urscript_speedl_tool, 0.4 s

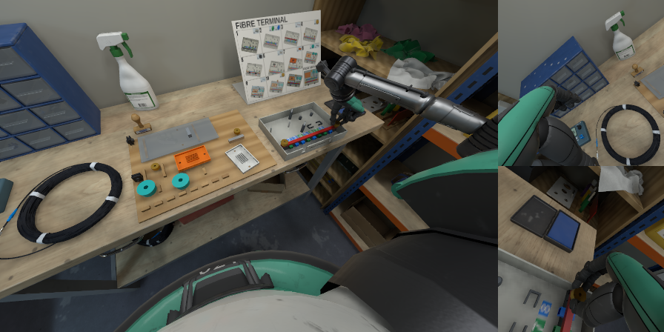R 337 410 495, 0 100 -1, 95 1 30, 14, tips 15 33 124, 24 60 124, 6 64 125, -10 43 56, -22 41 51. L -462 63 133, 1 100 0, 45 0 -89, 96, tips 15 12 123, 21 -106 124, 4 -106 125, -13 -107 122, -28 -104 102. Base. Head -18 52. Camera 1364, 1 82 57, 100 -2 0

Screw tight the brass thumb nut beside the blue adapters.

speedl(in_tool([0.000, 0.001, 0.000, 0.01, 0.01, 0.19]), a=5) # right
rq_move(255) # right
set_thumb([0.000, 0.000, 0.000]) # right
set_index([0.000, 0.000, 0.000]) # right
set_middle([-0.001, -0.002, 0.000]) # right
set_ring([0.000, 0.000, 0.000]) # right
set_little([0.000, 0.000, 0.000]) # right
speedl(in_tool([0.000, 0.000, 0.000, 0.00, 0.00, 0.00]), a=5) # left
rq_move(0) # left
set_thumb([0.000, 0.000, 0.000]) # left
set_index([0.000, 0.000, 0.000]) # left
set_middle([0.000, 0.000, 0.000]) # left
set_ring([0.000, 0.000, 0.000]) # left
set_little([0.000, 0.000, 0.000]) # left
set_base([0.000, 0.000, 0.000])
set_head([0.00, 0.00])
